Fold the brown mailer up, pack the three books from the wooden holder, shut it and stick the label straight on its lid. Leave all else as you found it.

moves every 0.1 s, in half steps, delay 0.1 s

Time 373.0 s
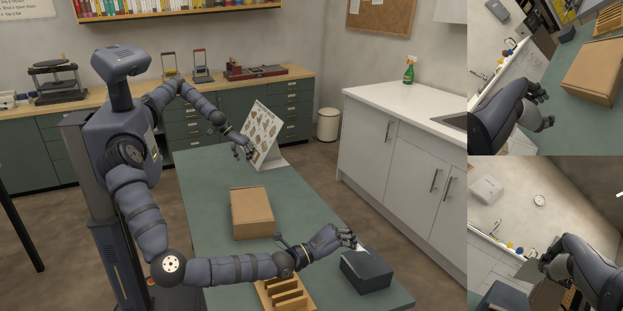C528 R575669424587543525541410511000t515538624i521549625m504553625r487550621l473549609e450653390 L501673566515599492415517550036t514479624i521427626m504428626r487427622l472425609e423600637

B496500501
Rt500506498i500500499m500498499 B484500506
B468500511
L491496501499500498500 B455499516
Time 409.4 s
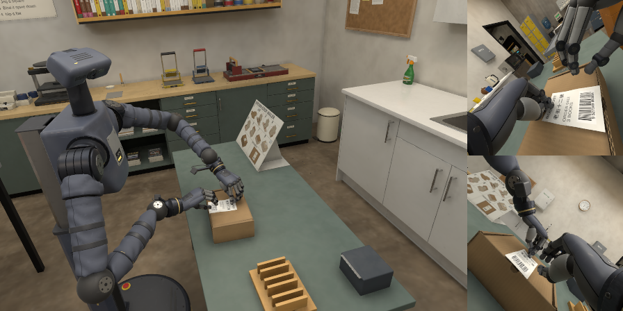C528 R467685496560574531559433544010t515535624i521559625m504561625r487560622l473562610e396672395 L489694513524593472440537571000t516443617i526454624m504451623r487449622l473447609e419639607

R535514484484474524500t500506499i500497499m500498500 Lt501499499i494506497m500503499
R535514484485474525500t499495503i500501502m500499501r500497500l500497500 Lt499507504i495501499m500501501
R536512483487474524500t500498500i500501500m500500501 Lt499514507i497498500m500500502
R537514485487474524500t501508497i500495498m500497499r500495500l500495500 L501532509t500513506i500499500m500500501
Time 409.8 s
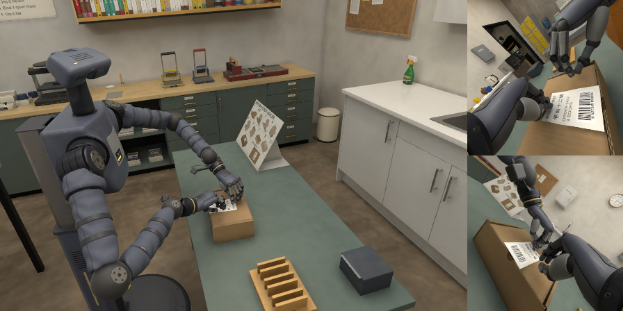C528 R473688493541586532559449563004t515538624i521557625m504559625r487557622l473559610e414657386 L488694513524593472440537571000t514444618i522452624m504451624r487449622l473447609e419639608

R536520486485474525500t500503501i500495500m500495500r500494500l500494500 L501528509t499514505
R534526487487476524500t500500502i500498501 L501524509t499514504i501500501
R523532491493486516500t499499502i500498501m500496501 L501520509t498514504m500500502
R510534497497494507500t500502500m500499500 L501516509i501499501
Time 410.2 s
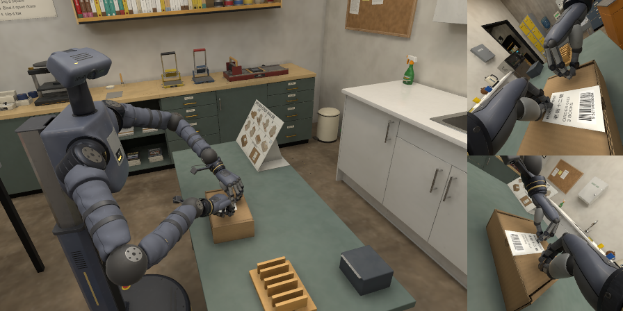C528 R479692489521594529553465577000t515540624i521553625m504554625r487551622l473553610e428641383 L488694513524593473440536572000t514445618i523451625m504451624r487449622l473447609e419639608

R500524500t501514495i499492497m500496498 L503516510t497513504m500499502
R503522501t503522490i499485494m500493497 L511516510i501499500
Rt504527485i498480491m501491495 L516518511t497512503
Rt504525486m501492496 L517516513t496512503i501498501
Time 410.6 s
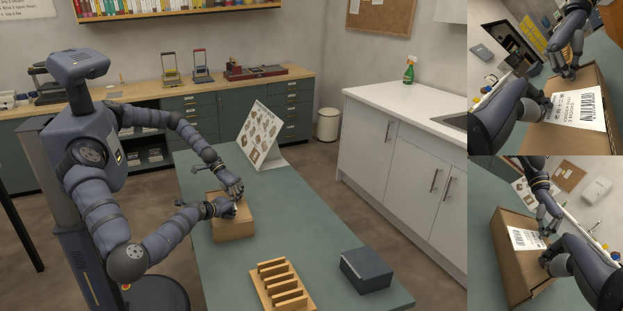C528 R479695488520594529552465578000t515548622i523553626m504551625r487551622l473553610e430640383 L489694513523594473440535572000t515447618i524452625m504453624r487449622l473447609e420638607

R502514503t504523487m501494497 L517516513t496512503i502497501m499497502
L516516511
Ri497482492 L518516510t495511503i502497501m499496503
L517516509
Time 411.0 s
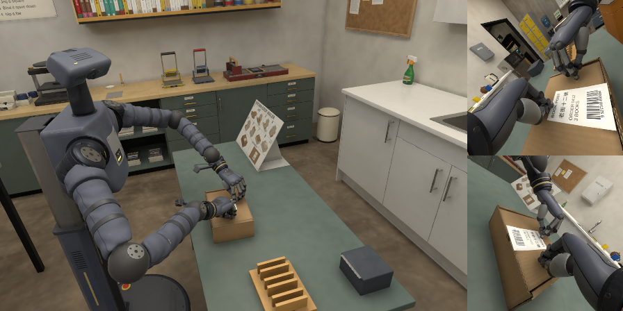C528 R480695489520594529552465578000t515549621i523552626m504550623r487551622l473553610e430640384 L491694514523594473440535572000t515449617i525453625m504455622r487449622l473447609e422636607

hold
Li502496501
Ri501479491 L507516508t494511503
Li502496501
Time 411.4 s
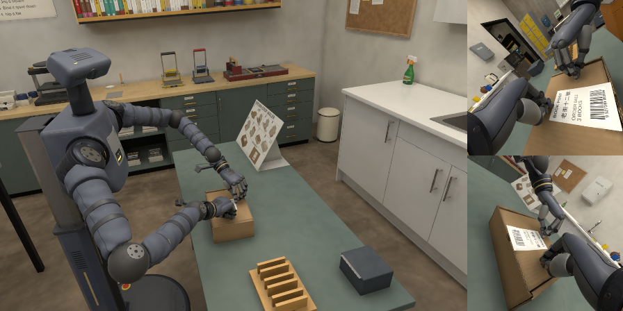C528 R479695489520594528552465578000t514549621i518555626m504550623r487551622l473553610e430640384 L492694515523594473440535572000t515449617i525453625m504455622r487449622l473447609e422635607

L506516506
L499516505
L492516502
L487516498501498502500
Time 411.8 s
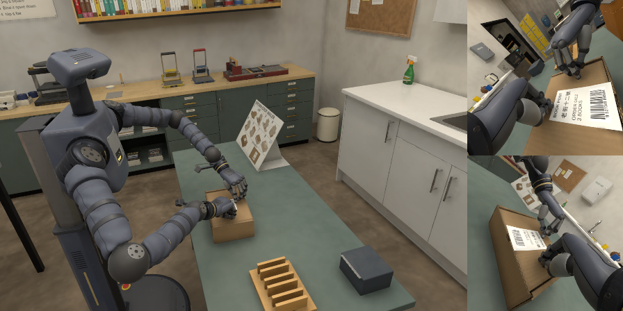C528 R480695489520594528552465578000t515550621i522553626m504550623r487551622l473553610e430640384 L492694515523594474439535571000t514450616i525453625m504455622r487449622l473447609e422635607

R501508502t504522488i497482492 L484516496t495510503
R496488500500504500500t503514493i498488494m500498499r500502500l500502500 L481516495
R488468503503506498500t501499500i498496497m500503501r500505500l499504500 L481516495
R476464510507514491500t500485503i498507500m500508501r500507500l498509500 L484520496500498504500
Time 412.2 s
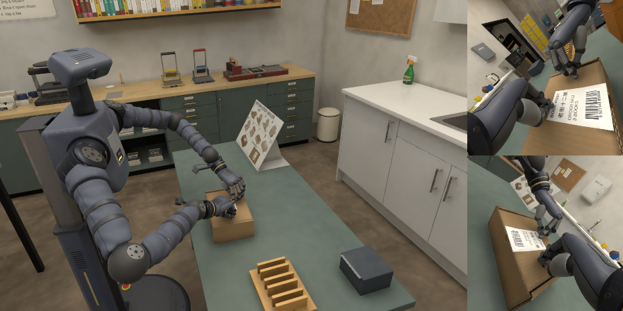C528 R479693489521594528553465577000t515550621i523553626m504551624r487552622l473554610e429640383 L490694514524594474439535571000t514450616i525453624m503454623r487449622l473447609e420639608

R464474514510524485500t500487503i499503500m500506501l500505500e454554502 L489522497m499496503
R461484516512532481500t500484503i500507500m500509501r500507500l500506500e442572512 L492526498e502504496
R464488517514532480500t500493501i499504500m500504501r500504500 L493530500
R464492517512532481500t500493500i499507500m500506500r500506500l500506500
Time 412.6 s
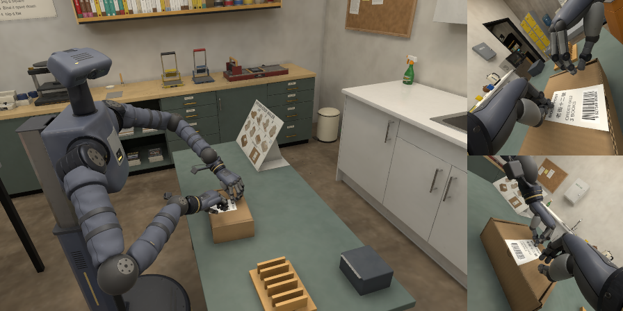C528 R472687492536588530562454564010t515535624i522559625m504560625r487560622l472562610e421649383 L489694514524593474438536570000t514450616i525453624m503453623r487449622l473447609e419640608

R465492519512532481500i499504500m500503500l500504500 L493530500
R465492519512534481500t500495500i500505500m500505500r500505500l500505500
R466496521513532483500 Li502494502
R471504525513532483500t500496500i500504500m500504500r500504500l500504500
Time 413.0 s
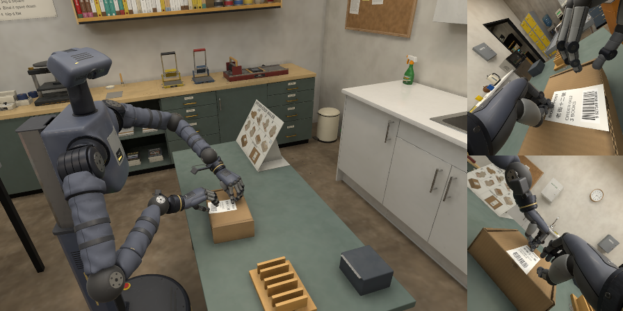C528 R465685496554580527567440543021t515529624i521565625m504565625r487565622l472568610e406666391 L489694514525593474439536570000t514450616i525453624m503453623r487449622l473447609e419639608

R476514531512532481500t500496500i500503500m500504500r500504500l500503500e430564577
R480524537512532481500i500503500l500503500e438556584 Li501497501
R487530540510530482500t501498500i500502500m500502500
R499530533508524486500
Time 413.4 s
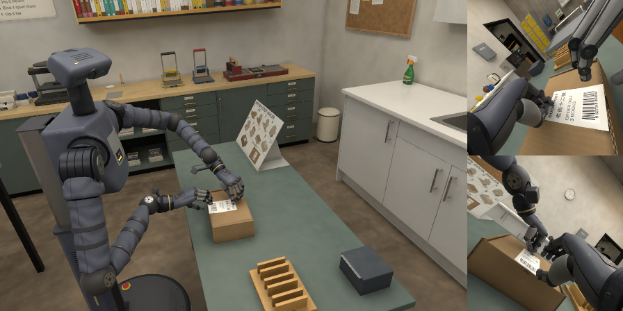C528 R460688502569569520566428521029t514525624i521569625m504569625r487570622l472571610e391680407 L489694514525593474439536570000t514452616i527448626m503453623r487449622l473447609e419639608

R509528523505514490500
R511518510502506496500 Li499501500
Li498502500
R503500501500500500500 Li497502499m500497503
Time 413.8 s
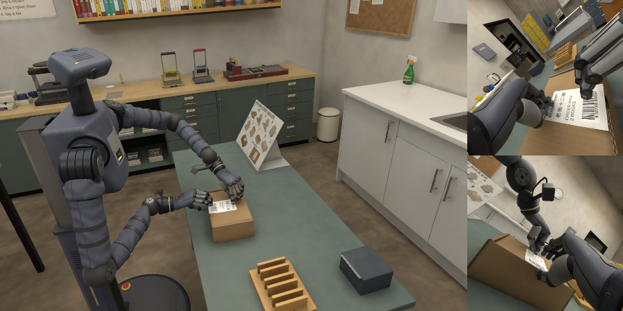C528 R461692506575564515563423512030t515524624i521570625m504570625r487570622l472572610e386684418 L489694514525593474439536570000t514453617i526448626m503453623r487449622l473447609e419639608

hold
Lt495506503
hold
Lt495505502
R505502497
hold
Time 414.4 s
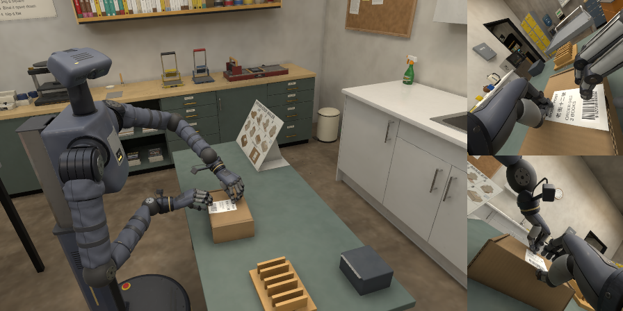C528 R461692506575564515563423513030t515524624i521570625m504570625r487570622l472572610e386684418 L489694514525593474439536570000t514454618i524450625m503453623r487449622l473447609e419640608

hold
R503502498
Li501499500
hold
R504502502
R507504503
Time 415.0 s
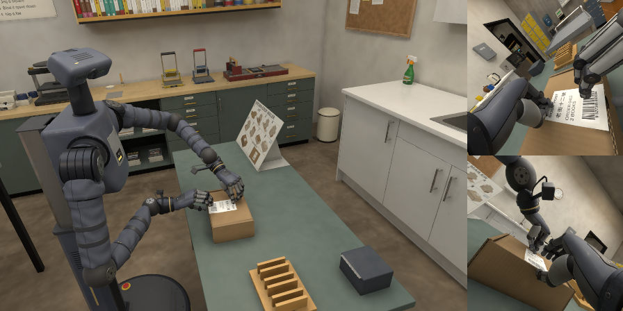C528 R461692506575564515563423513030t515524624i521570625m504570625r487570622l472572610e386684417 L489694514525593474439536570000t514454617i524450625m503453623r487449622l473447609e419640608

R508504505
R509504504
R508502502 Lm499497503
R510502501 Lt495506502
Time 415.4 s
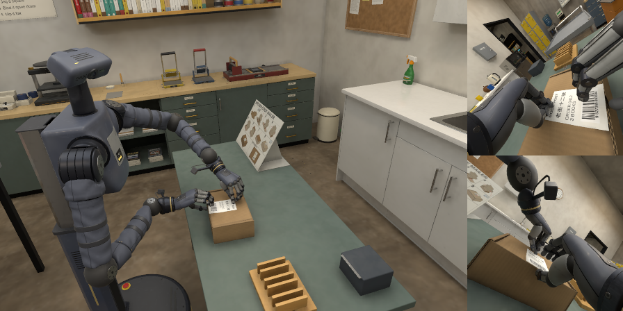C528 R462693507575564515563423513030t515524624i521570625m504570625r487570622l472572610e387685419 L489694514525593474438536570000t514454617i524450625m503453623r487449622l473447609e419640608

hold
R505500501 Li500498501
hold
hold
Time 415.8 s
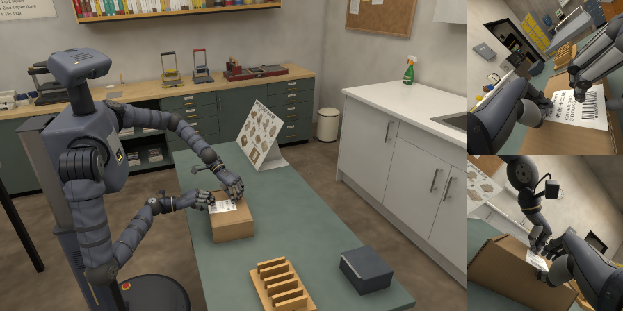C528 R463693507575564515563423513031t515524624i521570625m504570625r487570622l472572610e387685419 L489694514525593474439536570000t514454617i524450625m503453623r487449622l473447609e419640608

hold
R506502499
R509500499
R509498499t500501501
R509496499
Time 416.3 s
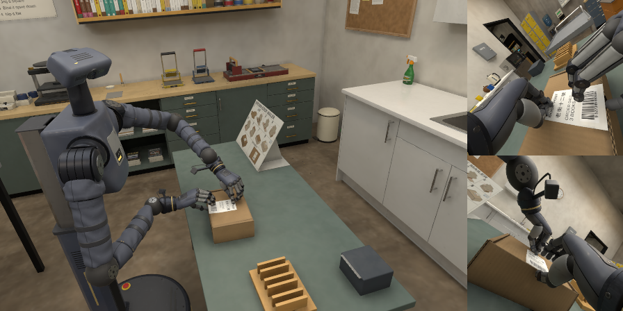C528 R463692507575564515563423513033t515522624i521570625m504570625r487570622l472572610e388685419 L489694514525593474439536570000t514454617i524449626m503452623r487449622l473447609e419639608

R507496500t500503500 Li501500500
R507494500t500504499 Li500501500
R506494499t500506499
R504494500t500507499
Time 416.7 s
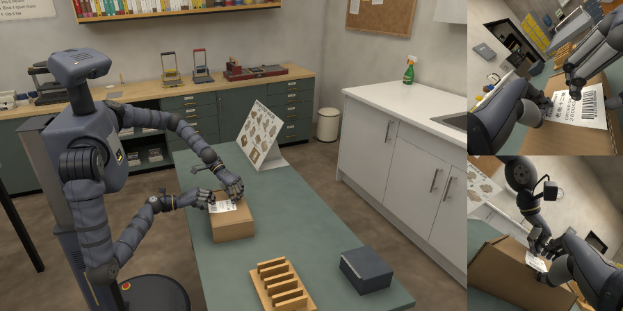C528 R464691507575564515563424513035t515519625i521570625m504570625r487570622l472572610e388685419 L489694514525593474439536570000t514454617i525449626m503453623r487449622l473447609e419640608

R504496500t500508499
Rt500502499
Rt500498500
hold
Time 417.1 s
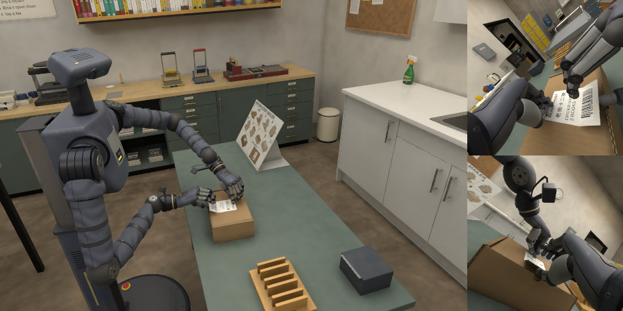C528 R464690507575564515563423513028t515526624i521570625m504570625r487570622l472572610e388685419 L489694514525593474439536570000t514454617i524449626m503453623r487449622l473447609e419639608

hold
R504498500 Li499501500
R506496499
R509496499 Li499502499
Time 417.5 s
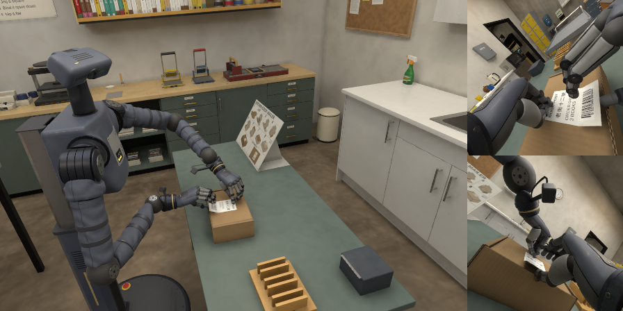C528 R464690507575564515563423513031t515524624i521570625m504570625r487570622l472572610e388685419 L489694514525593474439536570000t514454617i524449626m503453623r487449622l473447609e419639608

R510500501
R510504501
R510506501
hold
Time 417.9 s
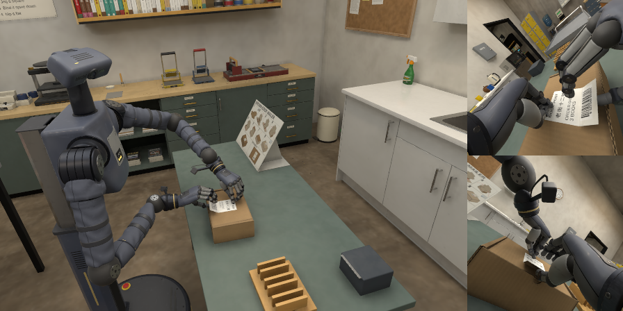C528 R466690507575564515563423513031t515524624i521570625m504570625r487570622l472572610e389685420 L489694514525593474439536570000t513455618i523451625m503453623r487449622l473447609e419640608

Li500499500
hold
hold
Rt500503500i500498500m500499500r500499500l500499500 L491512501
R502504499t501506499i500497500r500497500l500497500 L487494505
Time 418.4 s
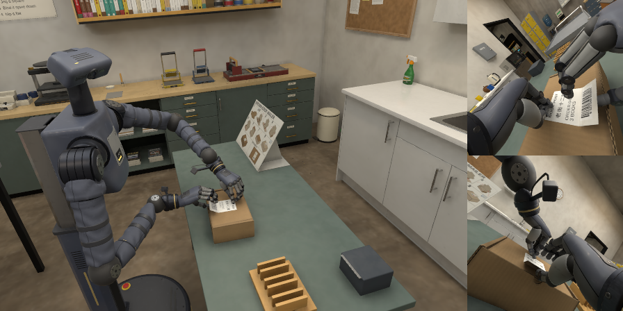C528 R466690508575564515563423513031t515524624i521570625m504570625r487570622l472572610e389685420 L489694514524593474438536570000t513456618i523451625m503452623r487449622l473447609e419640608

Rt500501500i500499500 L484486512t497503501m500498502
R497504499t500504499i500497499m500498499r500496500l500496500 L482480520t499499500i500498501m500501500
Rt500501500i500497500m500497500 L475486529500502500500t501493499i500501500m501502499
R497504499t500501500i500499500m500499500r500496500l500496500 L474494534
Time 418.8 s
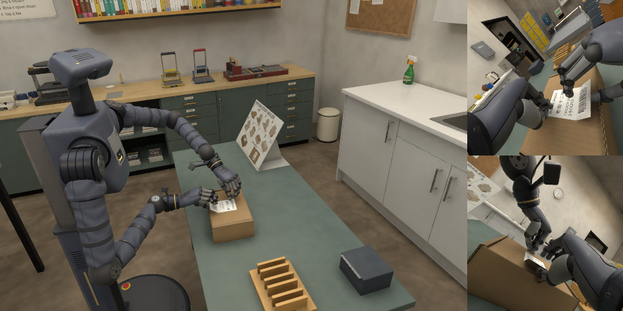C528 R466691507575564515563423513024t515528624i521566625m504568625r487566622l472568610e389685420 L485691517522594474438534571000t510459619i522453625m502449626r487449622l473447609e417637611

R497504499t500504499i500498500m500499500 L475500536t501495499i499501499
Rt500503500i500496500m500496500r500497500l500497499 L474502534t500502501i499498501m500501500
R497504499 L473506533
Rt500501501i500496500m500496500r500494500l500494500 L476512531m500502499
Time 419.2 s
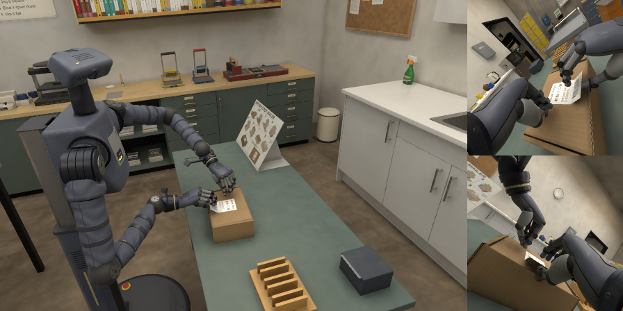C528 R466691507575564515563423513017t515531623i521563625m504565625r487562622l472564609e389685420 L479691525522594474438534571000t510457620i522452625m503449627r487449622l473447609e411634617

Rt500502501i500495500m500496500r500494500l500496500 L484522519
Rt500503500m500496500r500494500l500495500 L491528508t500498500i500502500
Rt500504500i500495500m500496500r500494499l500495500 L497520502t500500501i500501500
Rt500505500i500495500m500496500r500495499l500495500
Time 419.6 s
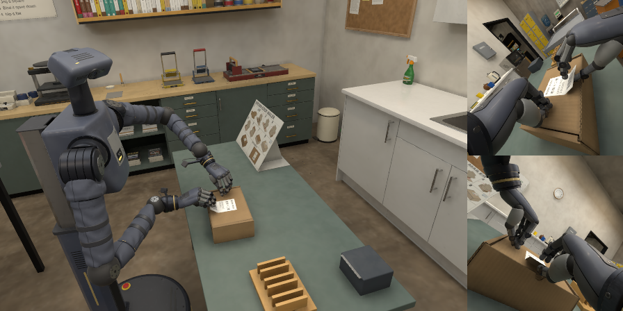C528 R465692507575564515563423513010t515534624i521558625m504560625r487556622l472559609e388685420 L477694528523594474439535571000t510458620i522452625m503449625r487449622l473447609e407635620

Ri500495500m500496500l500495500 L499514503t501498500m501502499
Rt500504500i500495500m500495500 Lt502497500i499502499
Rt500505500m500495500 Lt503497500m501503499
Rm500495500
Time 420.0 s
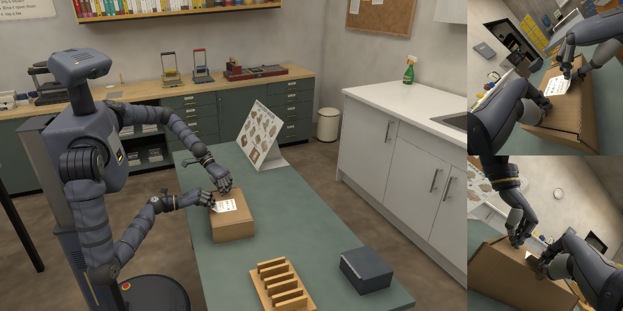C528 R465692507575564515563423513000t515538625i521552626m504554625r487552621l472553609e388685420 L477694528523594474439535571000t511456621i521452625m503448625r487449622l473447609e406635620

Rt500502499m500501500r500496500l500497500
Rt500506497i500495498m500500499r501500500l500496500 Lt503498501
Rt500508497i500495498r501499500 Lt504498501
R505498501t500509497m500499499r501499500
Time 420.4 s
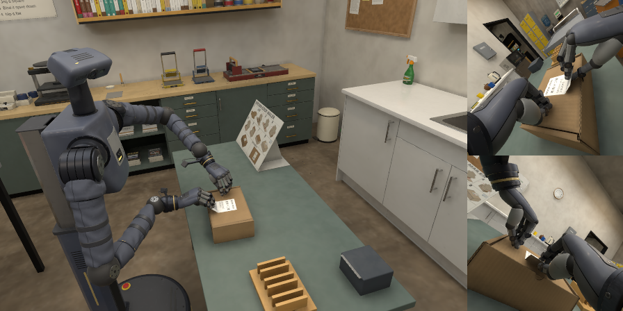C528 R465692507575564515563423513000t515539624i521551626m504553625r487551622l472550609e388685420 L476694528523594474439535571000t511455621i521451625m503448626r487449622l473447609e406635620

R507494500i499495498r500499500 Lt504498500
R510492501t500507498
R510492501m500499500r500499499
R510492501t501506498
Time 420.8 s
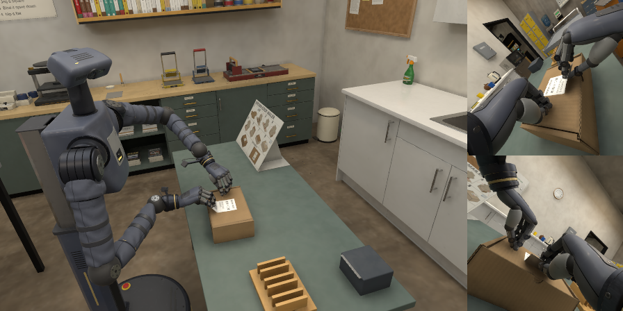C528 R466690508575564515563423513000t515540624i521552626m504553624r488550622l472549609e389685420 L476694529523594474439535571000t511455622i521451625m503448626r487449622l473447609e406635620

R510490501
R508490502
R508492502
R508492502
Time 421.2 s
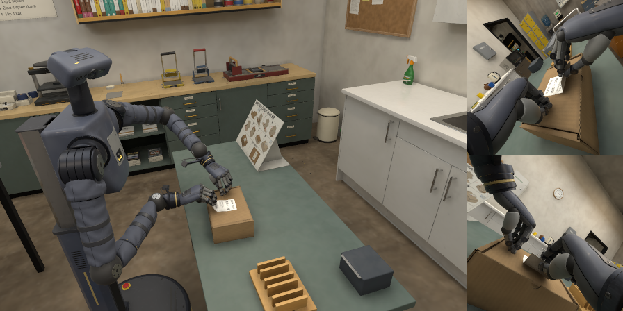C528 R468688508575564515563423513000t515540624i521552626m504553625r488550621l472549609e390685421 L476694529523594474439535571000t511455622i521451625m503448626r487449622l473447609e406635620

R510490501e512500500
R510490501e512498500
R508492502e508500502
R508492502
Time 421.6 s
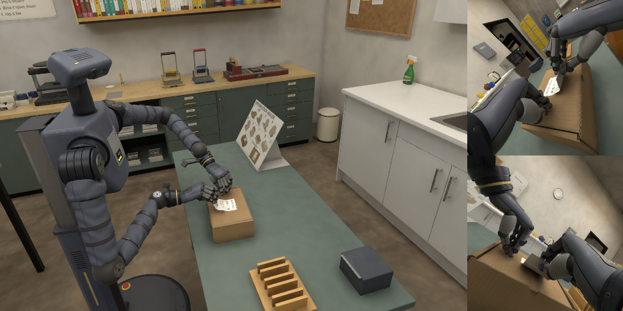C528 R469686508575564515563423513000t515540624i521552626m504553625r488550621l472549609e392685421 L476694529523594474439535571000t511455622i521451625m503448626r487449622l473447609e406635620

R508492502
R510492501
R510494501
R508492502
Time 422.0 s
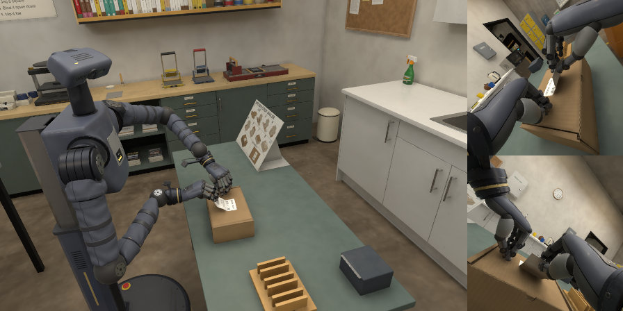C528 R470683508575564515563423513000t515540624i521552626m504553625r488550621l472549609e393685422 L476694529523594474439535571000t511455622i521451625m503448626r487449622l473447609e406635620

R508492502501500497500
R508492502501500495500
R505490501
R505490501500500496500
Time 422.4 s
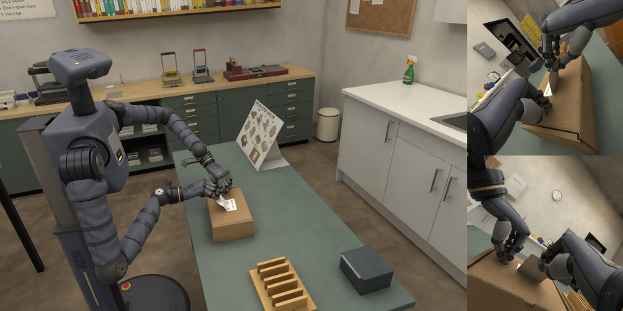C528 R472682508577562515561422512000t515540624i521552626m504552625r488550621l472549609e394685422 L476694529523594474439535571000t511455622i521451625m503448626r487449622l473447609e406635620

R505488501501500495500
R504488502501500495500
R503486501501500495500
R499508498499500503500 L500500500500500500500
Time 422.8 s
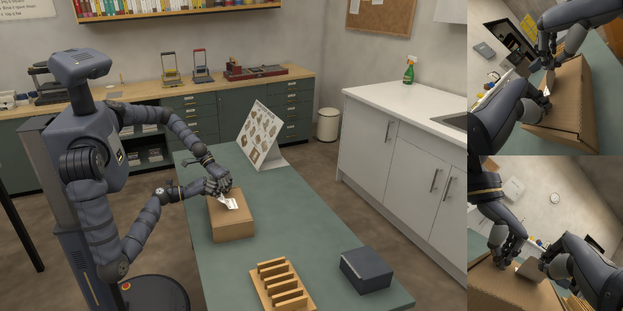C528 R472679509579560516558420512000t515540624i521551625m504552625r488550621l472549609e395685423 L476694529523594474439535571000t511455622i521451625m503448626r487449622l473447609e406635620

hold
Lt504498500m501504498
hold
hold
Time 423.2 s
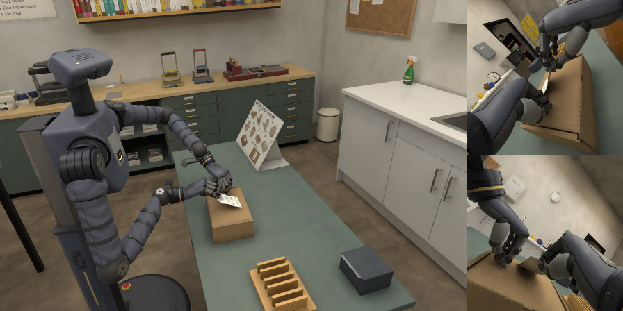C528 R472681509578561516560421512000t515539624i521551625m504553625r488550621l472549609e394685422 L476694529523594474439535571000t512455622i521451625m503448626r487449622l473447609e406635621

R499500498 L502502499
R497504499501500495500 L505490501
R496514498502498487500m500498499 L511472507501500502500
R496522498504496484500 L523462512
